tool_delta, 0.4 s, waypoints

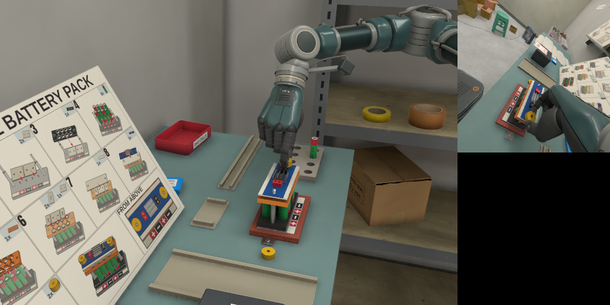R 115 413 823, 1 100 1, -34 1 -94, 7, tips 15 31 123, 16 63 125, 6 44 63, -10 41 57, -22 41 52. Base. Camera 517, 0 44 90, 100 0 0

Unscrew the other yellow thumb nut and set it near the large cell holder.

R501500500501500391493t502511497i502488496m500501499r499502499l500500500 B500500500
